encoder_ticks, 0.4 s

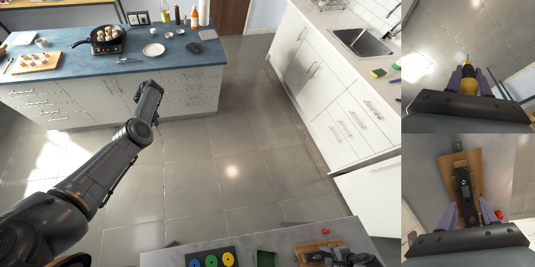R joints 8 8 41 70 -5 -81 17, 376 -540 64, 0 1 -100, 80 59 0, 50. L joints 57 10 52 29 75 -51 52, 542 513 193, -2 -2 -100, -30 -95 2, 30. Torso joints 696. Base. Camera 218 32 962, 44 24 -87, 48 -88 0
2139,2136,2515,2839,1989,1129,2241,50,2698,2162,2642,2379,2906,1462,2635,30,696,0,0,2048

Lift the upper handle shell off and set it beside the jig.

2148,2151,2499,2769,1997,1180,2241,50,2698,2162,2642,2379,2907,1462,2634,0,696,0,0,2048
